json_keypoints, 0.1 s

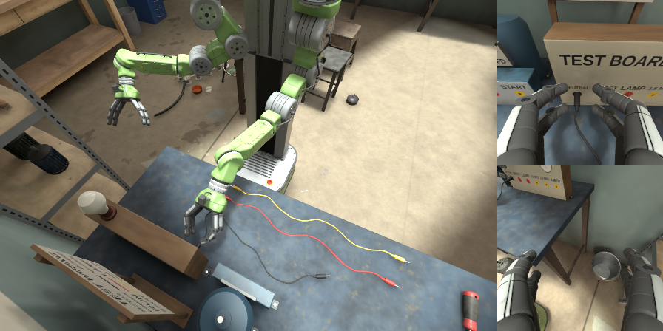R 470 -415 900, 71 34 -62, 42 -91 0, 126, tips 18 -74 147, 18 74 147, -18 74 147, -18 -74 147. L 744 117 896, 87 -1 -49, -2 -100 0, 36, tips 18 26 147, 18 -26 146, -18 -26 147, -18 26 146. Base. Camera 845 367 1594, -48 -27 -84, -44 89 -3
{"right": {"points": [384.7, -455.5, 974.2, 438.9, -349.1, 900.2, 500.9, -481.4, 899.7], "thumb": [18.4, -73.9, 146.6], "index": [18.4, 73.7, 146.7], "middle": [-18.4, 73.7, 146.7], "ring": [-18.4, -73.7, 146.7]}, "left": {"points": [639.3, 118.9, 954.4, 743.4, 89.6, 895.5, 744.3, 145.1, 895.7], "thumb": [18.4, 25.8, 146.6], "index": [18.4, -25.8, 146.3], "middle": [-18.4, -25.8, 146.6], "ring": [-18.4, 26.2, 146.3]}, "base": [0.0, 0.0, 0.000]}

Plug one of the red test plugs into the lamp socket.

{"right": {"points": [384.2, -455.5, 974.3, 438.5, -349.1, 900.4, 500.4, -481.4, 899.9], "thumb": [18.4, -73.8, 146.7], "index": [18.4, 73.6, 146.7], "middle": [-18.4, 73.6, 146.7], "ring": [-18.4, -73.6, 146.7]}, "left": {"points": [627.2, 119.3, 974.9, 727.0, 77.6, 915.9, 734.6, 132.6, 916.0], "thumb": [18.4, 25.9, 146.6], "index": [18.4, -25.9, 146.3], "middle": [-18.4, -26.1, 146.3], "ring": [-18.4, 25.5, 146.4]}}
